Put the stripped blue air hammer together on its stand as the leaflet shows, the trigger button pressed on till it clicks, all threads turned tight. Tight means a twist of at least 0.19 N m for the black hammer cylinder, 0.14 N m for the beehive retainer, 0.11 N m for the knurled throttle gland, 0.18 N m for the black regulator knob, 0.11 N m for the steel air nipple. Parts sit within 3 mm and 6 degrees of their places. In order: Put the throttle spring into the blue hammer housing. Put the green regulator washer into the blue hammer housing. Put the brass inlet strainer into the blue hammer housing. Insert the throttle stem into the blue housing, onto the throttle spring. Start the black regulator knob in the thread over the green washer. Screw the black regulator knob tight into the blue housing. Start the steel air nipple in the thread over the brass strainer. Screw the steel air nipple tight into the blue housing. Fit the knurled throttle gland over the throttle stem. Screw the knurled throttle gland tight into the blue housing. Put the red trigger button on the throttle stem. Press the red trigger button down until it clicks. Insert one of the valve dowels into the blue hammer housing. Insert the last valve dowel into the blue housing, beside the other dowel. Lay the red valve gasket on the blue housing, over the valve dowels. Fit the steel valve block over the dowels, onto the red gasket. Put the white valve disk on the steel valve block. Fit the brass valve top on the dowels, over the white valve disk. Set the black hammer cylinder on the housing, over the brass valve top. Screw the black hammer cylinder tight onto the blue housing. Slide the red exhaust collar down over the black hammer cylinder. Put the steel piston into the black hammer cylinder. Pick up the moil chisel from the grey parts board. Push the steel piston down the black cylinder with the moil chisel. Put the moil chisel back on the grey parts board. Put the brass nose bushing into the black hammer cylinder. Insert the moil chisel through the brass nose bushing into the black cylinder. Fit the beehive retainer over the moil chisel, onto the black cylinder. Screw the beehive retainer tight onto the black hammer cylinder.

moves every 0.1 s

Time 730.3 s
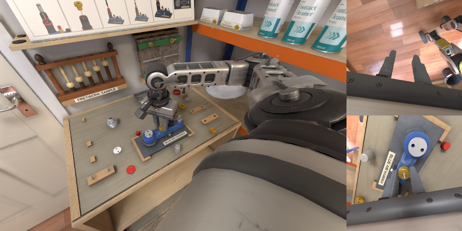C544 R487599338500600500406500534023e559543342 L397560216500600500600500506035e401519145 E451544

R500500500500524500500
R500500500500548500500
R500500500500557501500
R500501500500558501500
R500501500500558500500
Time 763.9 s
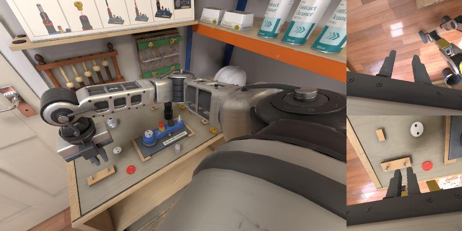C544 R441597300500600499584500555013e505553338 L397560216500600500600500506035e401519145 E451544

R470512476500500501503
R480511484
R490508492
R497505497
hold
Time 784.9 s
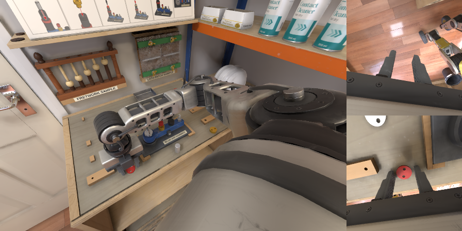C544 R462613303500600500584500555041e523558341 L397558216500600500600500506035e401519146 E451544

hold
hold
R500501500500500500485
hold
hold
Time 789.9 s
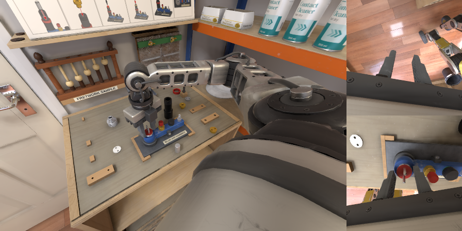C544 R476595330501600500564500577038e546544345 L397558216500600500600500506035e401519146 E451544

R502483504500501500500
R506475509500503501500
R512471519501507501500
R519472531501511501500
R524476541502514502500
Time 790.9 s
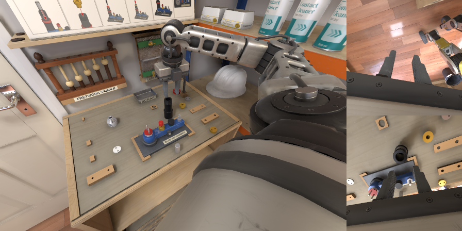C544 R498578367497600506590500543038e566533340 L397558216500600500600500506035e401519146 E451544

R529517547503516501503
R527524545503515501500
R526529544503515500500
R525533541503514500500
R523536537503512500500e496504502
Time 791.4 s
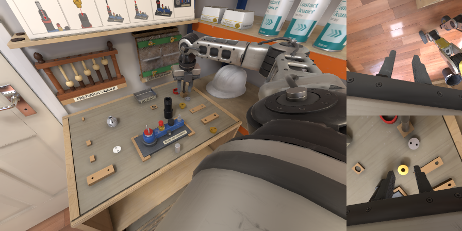C544 R511591389498599511598500518041e569534339 L397558216500600500600500506035e401519146 E451544

R519536532503510500500
R513530524502508500500
R507522514501505500500
R503513507
hold
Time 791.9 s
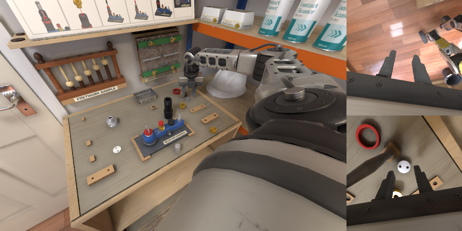C544 R518605401500599513600499505041e566537340 L397559216500600500600500506035e401519146 E451544

hold
hold
hold
R500504501
R500509502501501501500
R499513502
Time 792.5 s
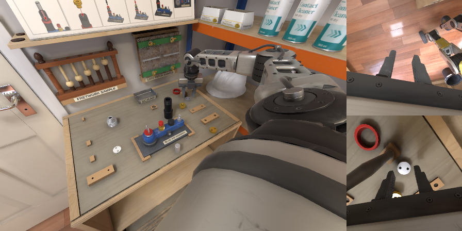C543 R518607401500599514600500505041e565538340 L397558216500600500600500506035e401519146 E451544

R499514502
R500511502
R500506501
R500503500
R500501500
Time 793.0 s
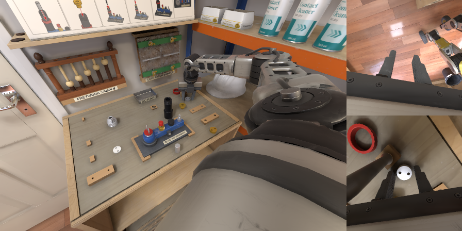C544 R518612402499599514600500505041e564539341 L397558216500600500600500506035e401519146 E451544

hold
R500500500500500500482
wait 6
R500499500500500500492
hold
hold
hold
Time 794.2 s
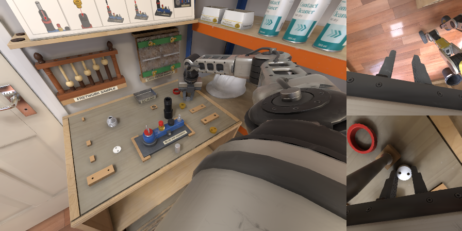C544 R518612402499599514600500505029e564539341 L397558216500600500600500506035e401519146 E451544

R500495500
R499488499
R497479495500501500500
R493471488500503500500
R487465478500506500500
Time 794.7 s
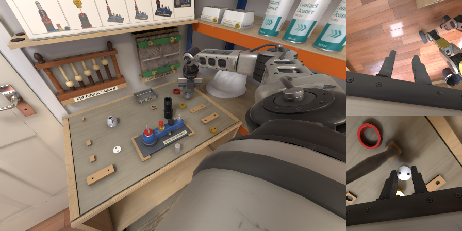C544 R517605400499599515600500503029e566537340 L397558216500600500600500506035e401519145 E451544

R481463469500509500500
R478464463499510500500
R476466459499511500500
R474469457499512500500
R473474455499513499500
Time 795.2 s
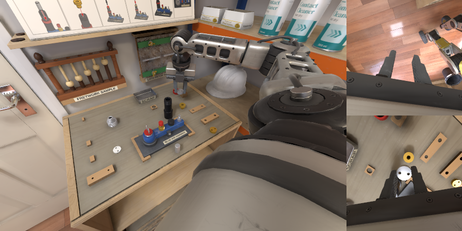C544 R506586382502599515599500486029e568533339 L397558216500600500600500506035e401519146 E451544

R472479453499513499500
R471483451499513500500e481501509
R470490450499514500500
R469495449500514500500
R469502449500514500500
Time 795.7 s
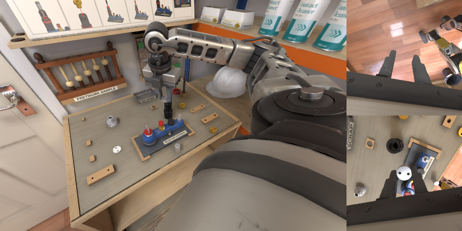C544 R489577353506599514591500459029e557535344 L397558216500600500600500506035e401519146 E451544

R470508451499514500500
R474515456499512500500e463507506
R478517463499510500500e468504504
R485515475500507500500e480503503
R492511487500504500500
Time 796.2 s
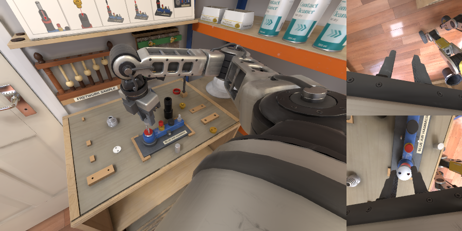C543 R477583332509599512582499442029e539539347 L397559216500600500600500506035e401519146 E451544

R497506495
R500502499499501500500
R500500500
hold
hold
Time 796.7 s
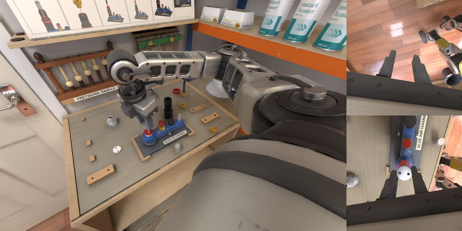C544 R476585330509599511580499440029e538539347 L397558216500600500600500506035e401519146 E451544

R500501501
R500503501501501501500
R500504501501503501500
R500505501
R499505501500501500500
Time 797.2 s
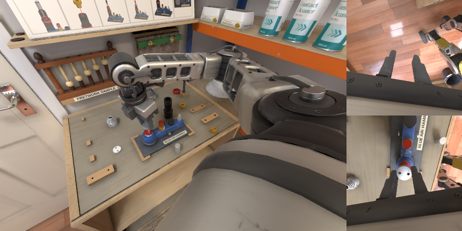C544 R475587330509599512579500438029e539540347 L397558216500600500600500506035e401519146 E451544

R500505501
R500505500
R500505500
R500505500
R500505499500499500500
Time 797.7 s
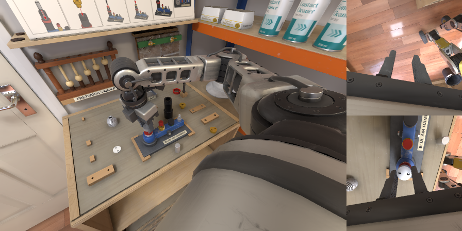C544 R475589330509599512578500438029e539541347 L397558216500600500600500506035e401519146 E451544

R500505499
R500505500
R500505500500499500500
R500505500
R500505500500499500500
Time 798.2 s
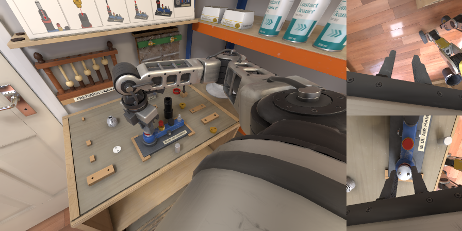C544 R475593330509599512579500439029e539542347 L397558216500600500600500506035e401519146 E451544

R500505500
R500504500500499500500
hold
hold
R500500500
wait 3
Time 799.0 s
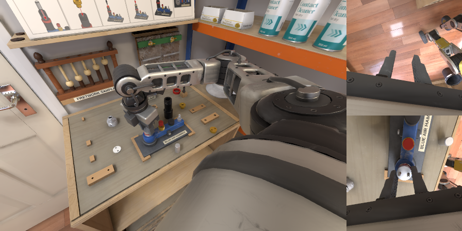C544 R475593330509599512580500440029e539543347 L397558216500600500600500506035e401519146 E451544

R500500500500500500510
R500500500500500500507
hold
R500497500
R500492500
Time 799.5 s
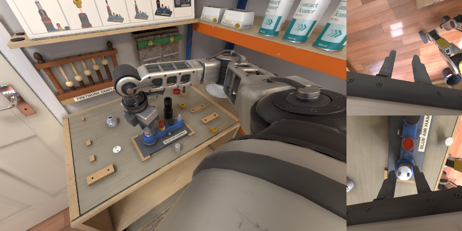C544 R475593330509599512580500440036e539543347 L397558216500600500600500506035e401519146 E451544

R498484499500499500500
R495477498500496500500
R485480496498488501503
R474488494496480502500
R464503491495474502500
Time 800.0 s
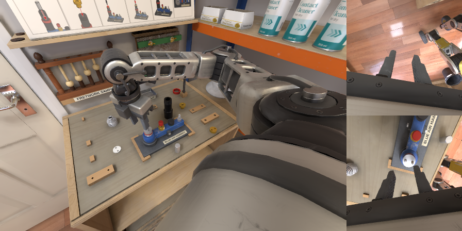C544 R469584329505599510589500455039e533540347 L397558216500600500600500506035e401519146 E451544

R459516490495470501500
R460527490495469501500
R464533491495472501500
R470537492496477501500
R476536493497481500500
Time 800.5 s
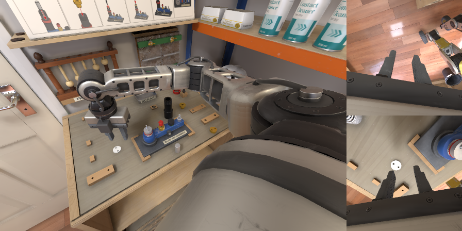C544 R449598323501600502600499505039e517547344 L397558216500600500600500506035e401519146 E451544

R485529496498487500500
R492519498499494501500
R497509499500498501500
R499503500
hold
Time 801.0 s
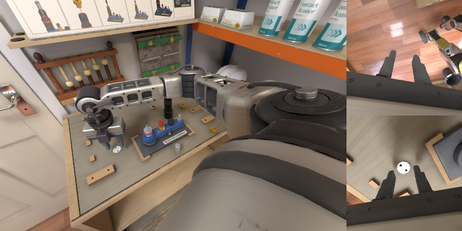C544 R444607322500600500598500518039e514551342 L397558216500600500600500506035e401519146 E451544

hold
R500503500
R500507501
R500511501
R500512500
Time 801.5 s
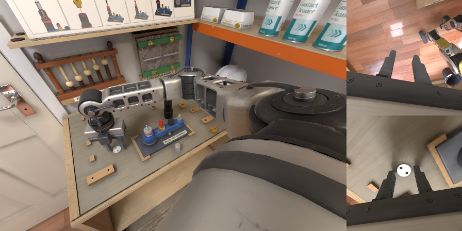C544 R444611322500600500598500518039e514552342 L397558216500600500600500506035e401519146 E451544

R500509500
R500505500
hold
hold
R499500500500500500485
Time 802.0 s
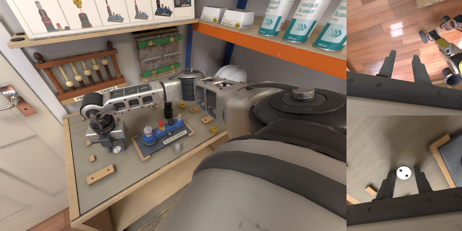C544 R444613322500600500598500518039e514553341 L397558216500600500600500506035e401519146 E451544

hold
R500499500
hold
hold
R500500500500500500495
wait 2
R501495500
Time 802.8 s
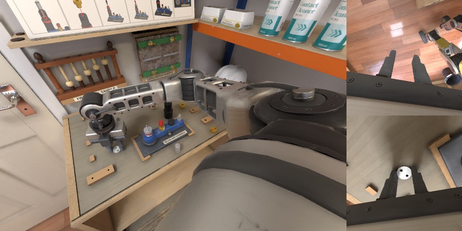C544 R444613322500600500598500518029e514553341 L397558216500600500600500506035e401519146 E451544

R503488501
R509476503500501500500
R517466504500503500500
R525460505499504500500e523479511
R532459507499505500500
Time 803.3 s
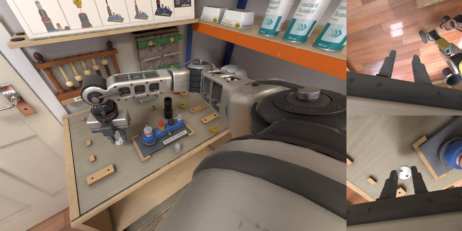C544 R451598324500600500599500515029e520546345 L397558216500600500600500506035e401519146 E451544

R538462509500506499500
R541468510500507499500
R541480510500507499500
R538492508500506499500
R527501506500504499500
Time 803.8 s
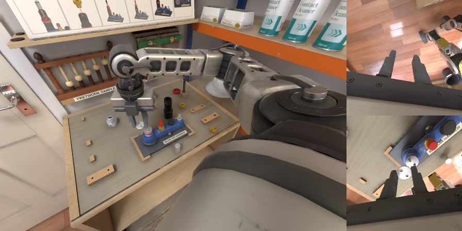C544 R472584329500600500600500503029e541539347 L397558216500600500600500506035e401519146 E451544

R514504503
R505504501
hold
hold
hold
R499501501
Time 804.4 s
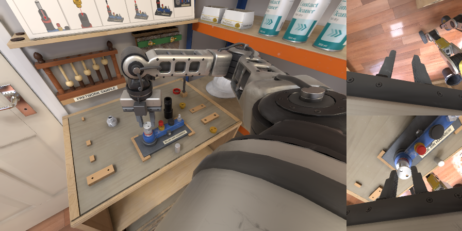C544 R476586330501600500600499501029e545539347 L397558216500600500600500506035e401519146 E451544

R499503501
R499504501501500501500
R498504502
R499505502
R499505501
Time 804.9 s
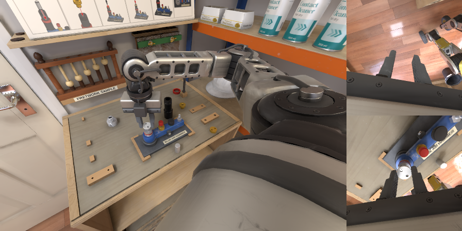C544 R475588331500600501600500501029e545539346 L397558216500600500600500506035e401519146 E451544

R500505500
R500505499500499500500
R500505500
R500505500
R501505500500499500500
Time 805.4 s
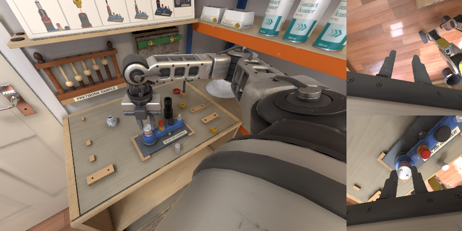C544 R475590330500600501600500502029e546540346 L397558216500600500600500506035e401519146 E451544

R501505500
R500504500
hold
R500501500
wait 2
R500501500500500500510
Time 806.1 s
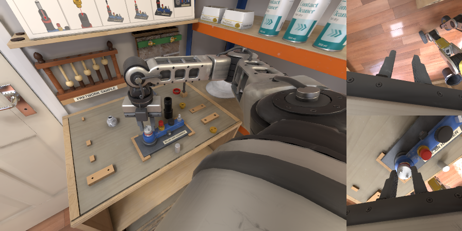C544 R476592330500600501600500503029e546541346 L397558216500600500600500506035e401519146 E451544

R500501500500500500507
hold
hold
R500497500
R500493500
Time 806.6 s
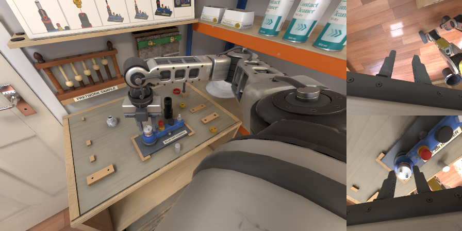C544 R476591330500600501600500503036e546541346 L397558216500600500600500506035e401519146 E451544

R506487501500502500500
R515481503500506500500
R528480507500510500500
R540484510500515500500
R548491511499518500503
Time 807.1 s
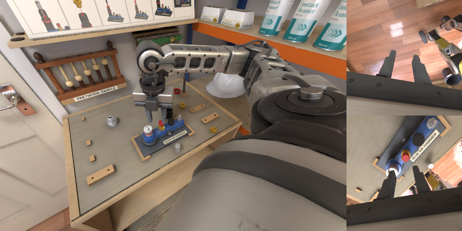C544 R487583333500600502599500488036e558535344 L397558216500600500600500506035e401519146 E451544

R551497511499520500500
R551503512500520499500
R551508512500520499500
R550514512499519500500
R548519512499519500500
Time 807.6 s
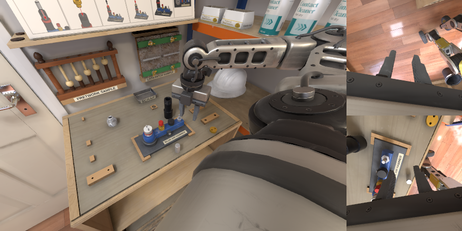C544 R515585340500600500588500453039e585524327 L397558216500600500600500506035e401519146 E451544

R547524512500518500500e528483466
R545527511500517500500
R540528510500516500500
R535529509500514499500
R526526507500510499500
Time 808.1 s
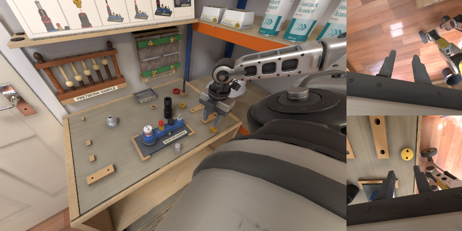C543 R538600345500600500569500428039e595516313 L397558216500600500600500507035e401519146 E451544

R515519504500506500500
R507510501
R502504500
hold
hold
